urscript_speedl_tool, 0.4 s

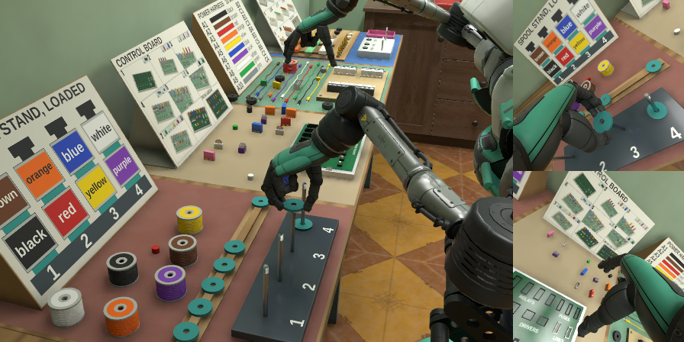R 138 408 1371, 0 100 0, -95 1 30, 96, tips 15 -12 123, 23 106 124, 6 106 125, -10 40 67, -21 39 60. L 65 510 840, -1 100 -2, 96 0 -28, 32, tips 15 -20 124, 24 -68 125, 6 -67 125, -10 -43 56, -22 -42 51. Base. Camera 1436, 0 47 88, 100 0 0

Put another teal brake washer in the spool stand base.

speedl(in_tool([0.000, 0.000, 0.000, 0.00, 0.00, 0.00]), a=5) # right
rq_move(0) # right
set_thumb([0.000, 0.000, 0.000]) # right
set_index([0.000, 0.000, 0.000]) # right
set_middle([0.000, 0.000, 0.000]) # right
set_ring([0.000, 0.000, 0.000]) # right
set_little([0.000, 0.000, 0.000]) # right
speedl(in_tool([0.001, 0.000, 0.012, 0.00, 0.00, 0.00]), a=5) # left
rq_move(208) # left
set_thumb([0.000, 0.000, 0.000]) # left
set_index([0.000, 0.000, 0.000]) # left
set_middle([0.000, 0.000, 0.000]) # left
set_ring([0.000, 0.000, 0.000]) # left
set_little([0.000, 0.000, 0.000]) # left
set_base([0.000, 0.000, 0.000])
